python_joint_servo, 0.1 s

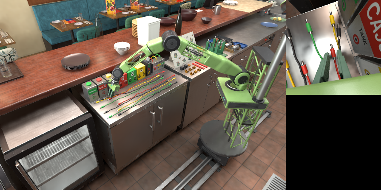R joints -8 58 69 15 31 -43, 1140 189 900, 35 18 -92, 63 -77 9, 21. Torso joints 656. Base. Camera 757 1445 1913, 6 -79 -61, -100 -7 -1
arm.servo_j([-0.144, 1.013, 1.206, 0.256, 0.548, -0.749])
arm.gripper.move(0.021)
torso.move(0.656)
base.move(0.000, 0.000, 0.000)

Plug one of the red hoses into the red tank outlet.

arm.servo_j([-0.160, 1.016, 1.239, 0.134, 0.463, -0.664])
